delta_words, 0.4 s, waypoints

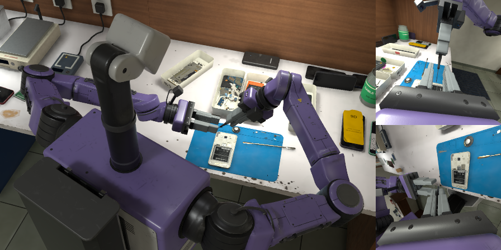R 130 997 901, -63 76 11, 75 64 -13, 7. L 80 1029 912, 97 17 -18, -18 0 -98, 26. Base. Camera 1165, 0 75 66, 100 0 0

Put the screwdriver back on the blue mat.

R right 0 close 7 L right 13 up 4 near 2 tipaway 0 B500500500
